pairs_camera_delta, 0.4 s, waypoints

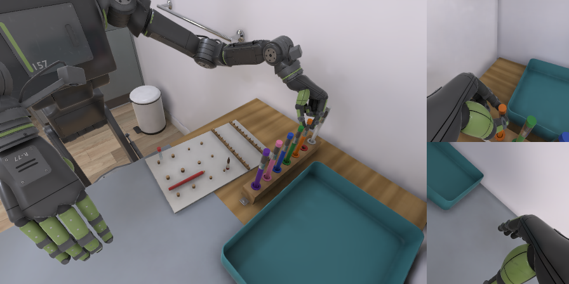R -202 111 337, -2 69 73, 70 53 -48, 96, tips 15 -12 123, 21 106 124, 4 106 125, -13 107 122, -28 104 102. L 270 -51 603, -7 98 17, -100 -7 3, 2, tips 15 -33 125, 16 -58 126, 6 -44 74, -10 -40 66, -22 -40 60. Base. Camera 570, 2 -69 -73

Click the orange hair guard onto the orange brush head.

R: position x=-1 y=+0 z=+0 rotation rx=+0.0 ry=+0.1 rz=-0.1 | L: position x=+0 y=+5 z=-3 rotation rx=+0.0 ry=+0.0 rz=+0.0 grip=-2 thumb thumb_x=+1 thumb_y=-13 thumb_z=-4 index index_x=+2 index_y=+10 index_z=-5 middle middle_x=+0 middle_y=+0 middle_z=-5 ring ring_x=+0 ring_y=+0 ring_z=-5 little little_x=+1 little_y=+0 little_z=-3 | base forward=+0 left=+1 turn_left=+0.0
